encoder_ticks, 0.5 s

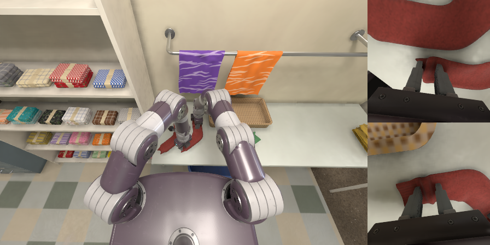R joints -12 81 0 66 -1 32 -81, 543 -90 14, 0 -1 -100, -100 -6 0, 30. L joints -30 56 32 83 0 9 -109, 384 5 14, 1 0 -100, 65 -76 1, 28. Torso joints 814. Base. Head 0 57. Camera 12 0 876, 54 0 -84, 0 -100 0
1913,2975,2049,2805,2039,2411,1126,30,1710,2679,2412,2994,2042,2149,804,28,814,0,0,2048,2049,2701

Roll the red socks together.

1912,2957,2063,2835,2040,2386,1126,24,1705,2694,2400,2974,2046,2168,805,22,814,0,0,2048,2049,2701
